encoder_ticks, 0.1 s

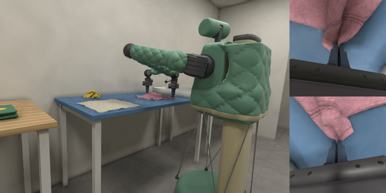R joints 103 32 -115 90 101 -72 54, 862 -141 833, 0 0 -100, 0 100 0, 3. L joints 104 12 -108 122 -87 70 -73, 503 -140 834, 0 0 -100, 0 -100 0, 4. Torso joints 550. Base. Camera -431 1152 1040, 71 -69 -14, -69 -72 4
3224,2413,738,3071,3202,1226,2657,3,3227,2187,818,3435,1060,2849,1220,4,550,0,0,2048

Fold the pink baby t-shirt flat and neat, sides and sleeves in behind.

3218,2413,733,3070,3197,1235,2657,0,3218,2182,810,3431,1048,2845,1225,2,550,0,0,2048
